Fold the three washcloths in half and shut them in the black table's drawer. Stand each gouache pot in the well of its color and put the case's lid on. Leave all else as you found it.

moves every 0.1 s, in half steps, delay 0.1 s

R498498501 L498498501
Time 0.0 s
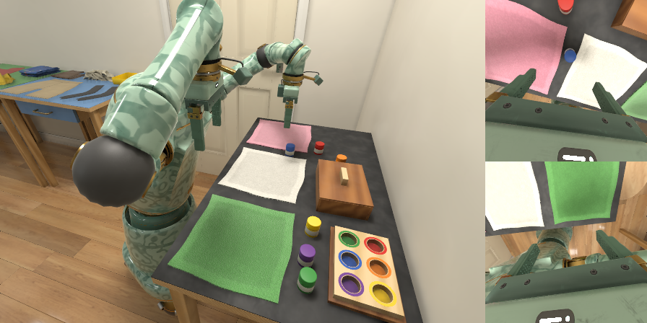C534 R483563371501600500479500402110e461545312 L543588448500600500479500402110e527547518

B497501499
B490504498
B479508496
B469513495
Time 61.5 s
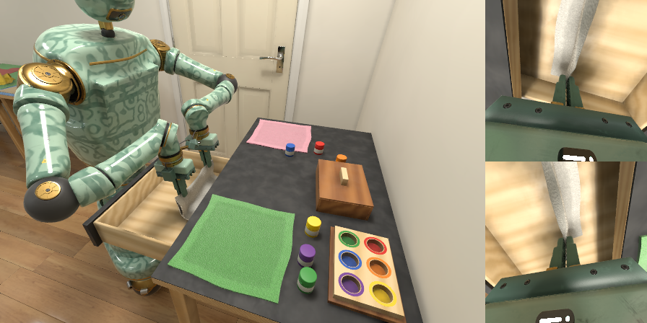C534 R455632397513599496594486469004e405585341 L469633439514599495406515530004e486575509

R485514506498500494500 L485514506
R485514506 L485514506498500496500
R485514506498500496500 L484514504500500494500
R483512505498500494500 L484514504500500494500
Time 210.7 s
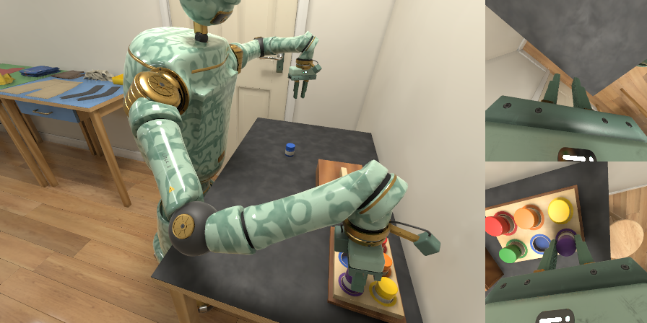C534 R559611314517598494469500405033e481582320 L566589511499600500402499480024e523546568

R500504500
R500504500
R498506501
R498506501
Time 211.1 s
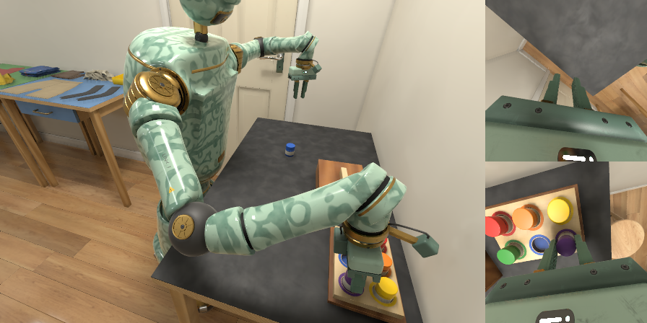C534 R559612314517598494469500405033e481582320 L566589511499600500402499480024e523546568

R498504501
R498504501
R498506501
R500504500
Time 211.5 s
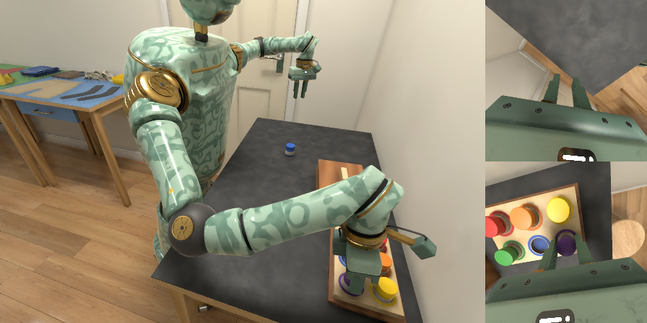C534 R559613314517598494469500405033e481583321 L566589511499600500402499480024e523546568

hold
hold
R498502501500500500510
hold
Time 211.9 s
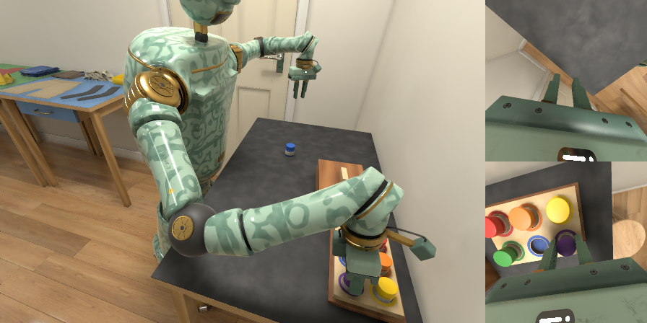C534 R559614314517598494469500405034e481583321 L566589511499600500402499480024e523546568

R500500500
hold
hold
hold
R498486501e504500500
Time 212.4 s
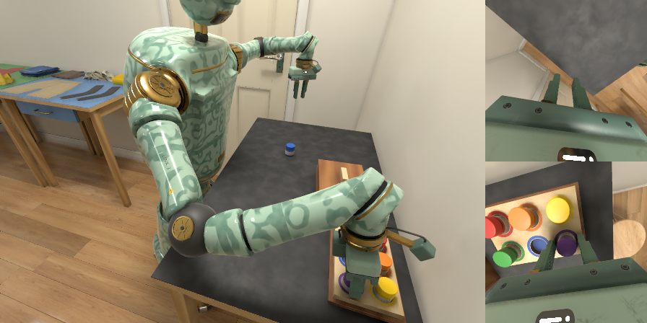C534 R559614314517598494469500405043e481584321 L566589511499600500402499480024e523546568

R498472501
R500464500
R500464500
R497470503500498500500
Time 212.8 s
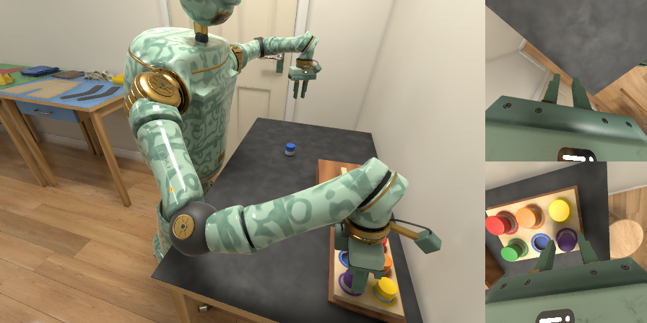C534 R559608314517598494469500405043e482581320 L566589511499600500402499480024e523547568

R496476510500496500503
R492482527500492500500
R488486548500492500504
R483488568500490500500
